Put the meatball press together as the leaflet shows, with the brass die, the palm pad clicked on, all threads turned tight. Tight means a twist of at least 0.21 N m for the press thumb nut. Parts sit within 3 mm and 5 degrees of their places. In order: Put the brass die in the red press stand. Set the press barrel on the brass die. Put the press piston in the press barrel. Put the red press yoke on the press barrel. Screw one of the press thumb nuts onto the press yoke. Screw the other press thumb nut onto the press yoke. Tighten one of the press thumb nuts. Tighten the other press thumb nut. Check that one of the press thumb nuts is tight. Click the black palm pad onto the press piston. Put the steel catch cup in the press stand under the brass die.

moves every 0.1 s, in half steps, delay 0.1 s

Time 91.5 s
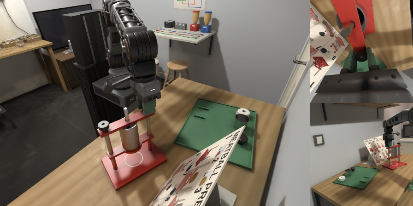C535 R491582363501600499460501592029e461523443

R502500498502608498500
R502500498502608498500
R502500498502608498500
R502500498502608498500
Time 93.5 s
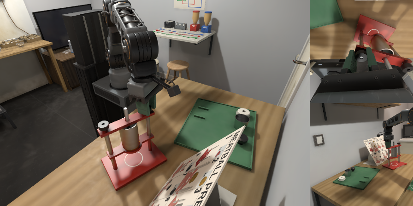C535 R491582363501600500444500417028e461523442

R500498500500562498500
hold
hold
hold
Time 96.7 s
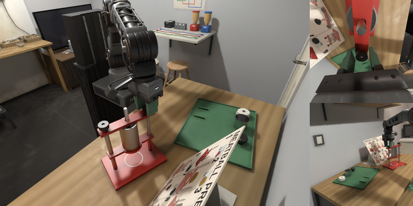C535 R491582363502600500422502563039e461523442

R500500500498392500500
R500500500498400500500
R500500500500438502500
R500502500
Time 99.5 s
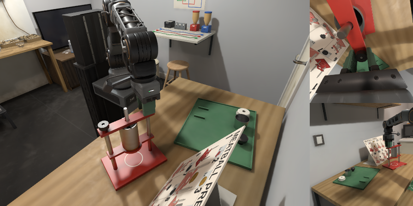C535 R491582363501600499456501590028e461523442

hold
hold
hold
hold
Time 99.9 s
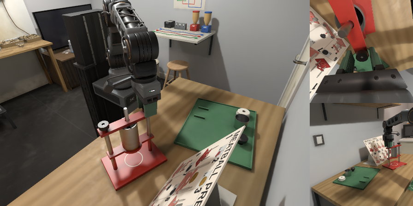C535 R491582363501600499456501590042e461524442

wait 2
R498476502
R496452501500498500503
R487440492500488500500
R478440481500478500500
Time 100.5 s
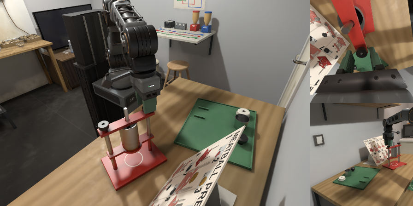C535 R491577363501600499455501589042e461523443

R471452474500470500500
R467466473500464500500
R465478473500464500500
R463488473500464500500
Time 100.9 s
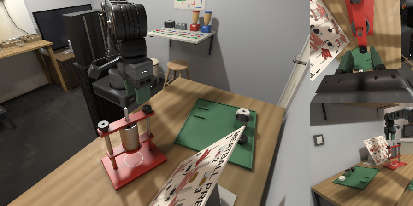C535 R485566358501600499437501577045e460526439

R463496475500464502500
R463500475500464502500
R463504477500464500500
R463510477500464500500
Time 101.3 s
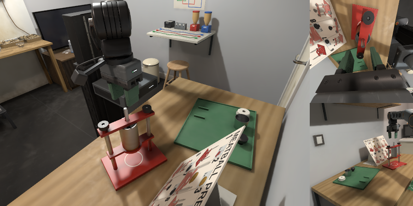C535 R477564352501600500418501557045e457530433

R461516478500464500500
R460522480500464502500
R462530481500466502500
R466536483500470500500
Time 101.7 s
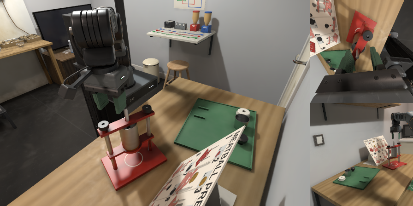C535 R468568347500600500405500532045e454534429

R473532488500476500500
R481522493500484500500
R490510497500492500500
hold
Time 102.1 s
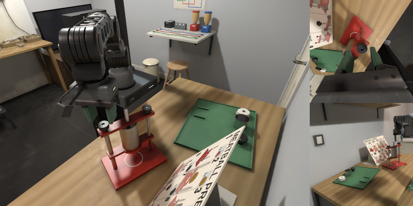C535 R462574344500600500401500513045e452536427

R500500500
hold
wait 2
R500512498498500500500
R499526496
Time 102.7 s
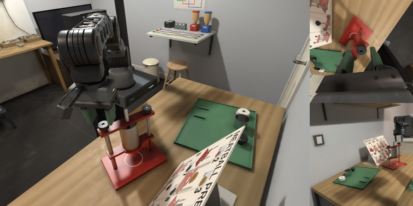C535 R462575344500600500401500512045e452536427

R498530498498500500500
R500524500
R500512500
R500504500
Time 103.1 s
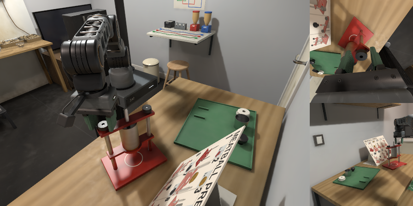C535 R462581344501600499401501512045e452535428

hold
R500498500500500500460
R500500500500500500460
R500500500500500500460
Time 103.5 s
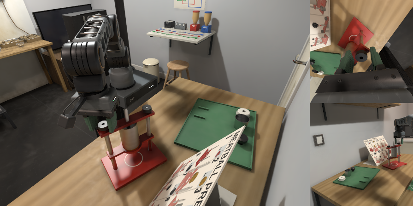C535 R462581344501600499401501512045e452535428

hold
R500500500500500500460
R500500500500500500467
hold
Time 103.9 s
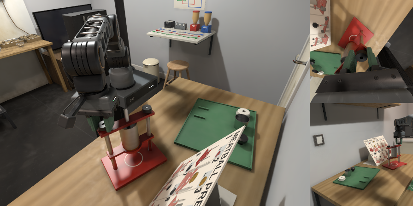C535 R462581344501600499401501512030e452535428

hold
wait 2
R500500500500546500500
R500500500500592500500
R500500500500608500500
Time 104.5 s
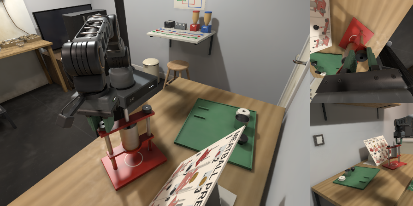C535 R462581344500600499403501526029e452535428

R500500500500608498500
R502500500500608498500
R502500498500606498500
R502500498500608498500
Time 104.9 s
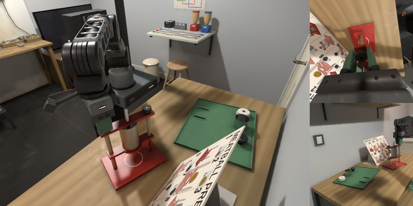C535 R462581344500600499454501589029e452535428

R502500498500608498500
R502500498500608498500
R502500498500608498500
R502500498498608498500
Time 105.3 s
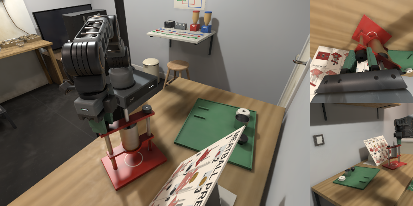C535 R462581344500600500534500594029e452535428

R503500496498608498500
R501500496500608498500
R501500496500606498500
R501500496498608498500
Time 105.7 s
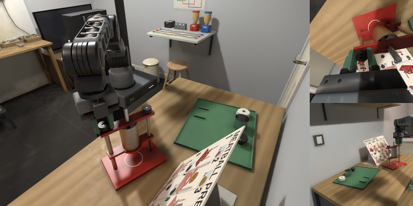C535 R462581344500600500592500539029e452535428

R501500496498610498500
R501500496498608498500
R501500496498606498500
R501500496498608498500
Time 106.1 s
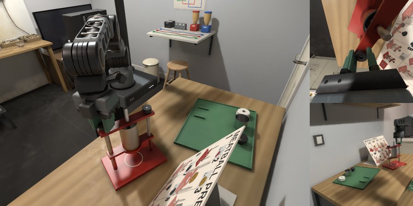C535 R462581344500600500591500458029e452535428

R501500496498608498500
R501500496498608498500
R498498498498608498500
R498498498498610498500
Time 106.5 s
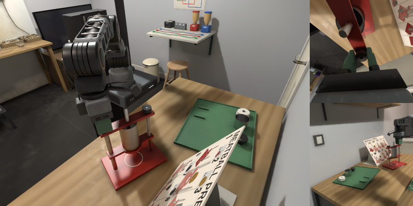C535 R462581344500600500532500405029e452535428

R498498498498610500500
R498498498498610500500
R498498498498608500500
R498498498498608500500
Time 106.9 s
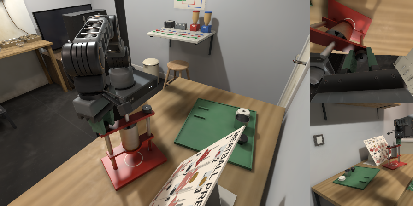C535 R462581344501600500451500413029e452535428

R498498500498600500510
R500498500498562500500
hold
R500500500500504500500
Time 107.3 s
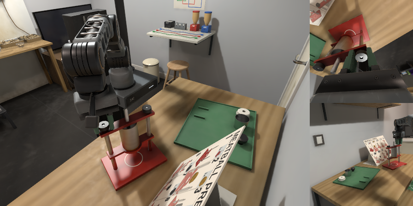C535 R462581344501600499407500463033e452535428

R500500500500492500500
R500500500500454502500
R500500500500412502500
R500500500500396500500
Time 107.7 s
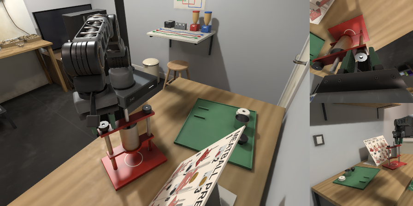C535 R462581344500600499413500451039e452535428

R500500500500392500500
R500500500500390500500
R500500500500392502500
R500500500500394502500
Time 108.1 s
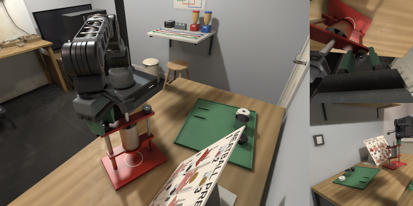C535 R462581344501600499477499403039e451535428

R500500500500392500500
R500500500500392500500
R500500500500392500500
R500500500500394502500
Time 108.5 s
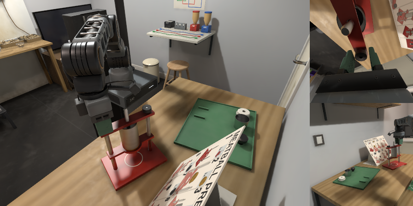C535 R462581343501600499556498417039e451535428

R500500500500394502500
R500500500500392500500
R500500500500392500500
R500500500500392502500
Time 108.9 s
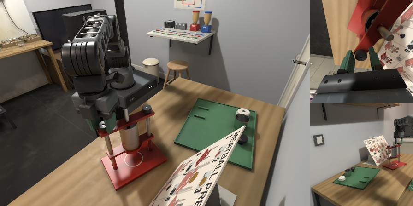C535 R462581344501600499599499485039e451535428

R500500500500392502500
R500500500500392500500
R500500500500392500500
R500500500500392502500
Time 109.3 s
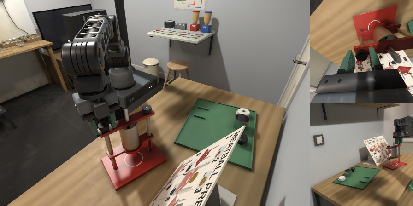C535 R462581343501600499578500562039e452535428

R500500500500392502500
R500500500500392500500
R500500500500394500500
R500500500498392502500
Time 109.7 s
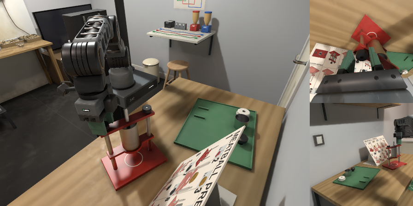C535 R462581343500600500507500600039e452536428

R502500500498392502500
R500500500500394500500
R500500500500394500500
R500500500500392502500
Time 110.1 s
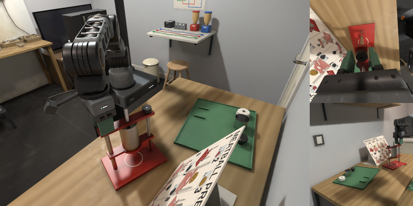C535 R462581343500600499432501573039e452535428

R500498500500400502500
R500500500500436500500
hold
R500500500500498500500
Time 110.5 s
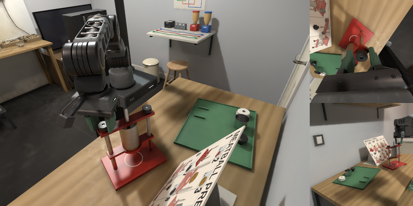C535 R462581343500600499401500513039e452535428

R500500500
R500502500500500500461
hold
hold
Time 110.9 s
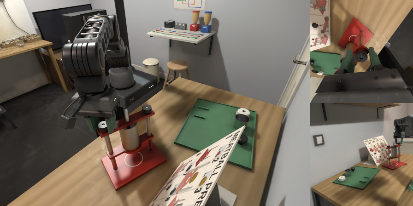C535 R462582343500600499401501512039e452535428

hold
hold
hold
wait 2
R500498500500546500500
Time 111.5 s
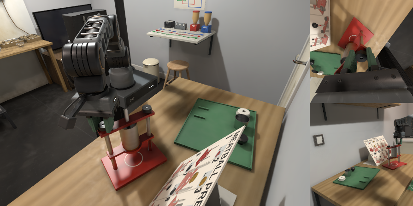C535 R462582343500600499401501512028e452535428

R500498500500592500500
R500498500500606498500
R502498500500608498500
R502498500500608498500
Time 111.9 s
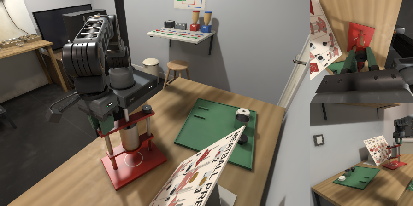C535 R462582344500600499422501562028e452535428

R502498500500608498500
R502498498500608498500
R502498498500608498500
R502498498498610498500
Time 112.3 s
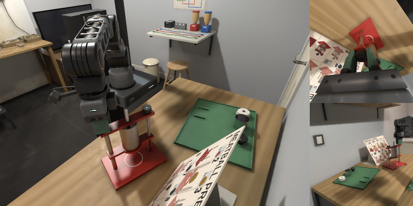C535 R462582344500600499492501600028e452535428

R502498498498608498500
R503498496500606498500
R503498496500608498500
R503498496498608498500
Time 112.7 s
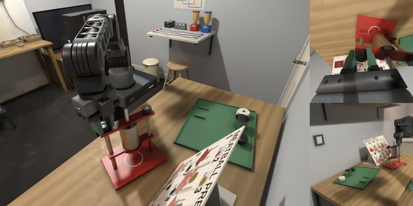C535 R462582344500600499569500573028e452535428

R500498498498608498500
R500498498500608498500
R500498498500608498500
R500498498498608498500
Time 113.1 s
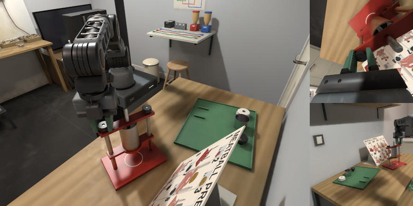C535 R462582344500600499600500499028e452535428

R500498498498610498500
R500498498498608498500
R500498498498608498500
R500498498498608498500
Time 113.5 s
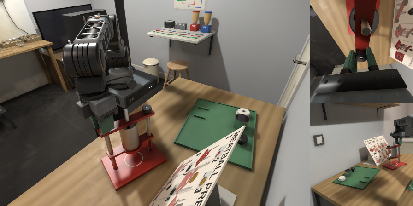C535 R462582344500600499566500425028e452535428

R500496498498608498500
R500496498498606498500
R500496498498610498500
R500496498498608500500
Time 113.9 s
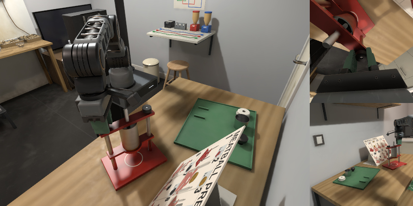C535 R462582344500600500490500400028e452535428

R500496498498608500500
R500496498498608500500
R500496498498602500512
R500496498498564500500
